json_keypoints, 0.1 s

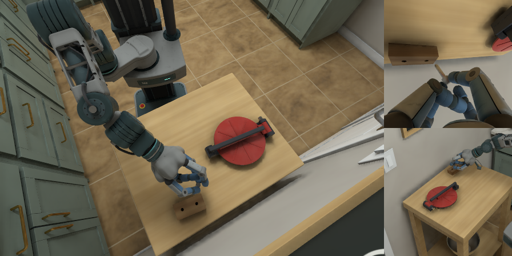R 687 116 100, 57 55 -61, 4 72 69, 0, tips 0 28 121, 14 0 157, 0 28 158, -15 0 157. Camera 733 103 662, -37 6 -93, 22 98 -2
{"arm": {"points": [618.8, 49.9, 173.2, 686.9, 108.7, 93.2, 687.7, 123.2, 107.0], "thumb": [0.0, 28.3, 120.6], "index": [13.6, 0.0, 156.9], "middle": [0.0, 27.9, 157.9], "ring": [-15.1, 0.0, 157.2]}}

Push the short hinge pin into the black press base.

{"arm": {"points": [591.4, 60.5, 176.5, 660.7, 115.1, 94.6, 657.3, 131.7, 105.2], "thumb": [0.0, 28.3, 120.7], "index": [3.3, 0.0, 151.6], "middle": [0.0, 26.6, 157.4], "ring": [-5.0, 0.0, 152.3]}}
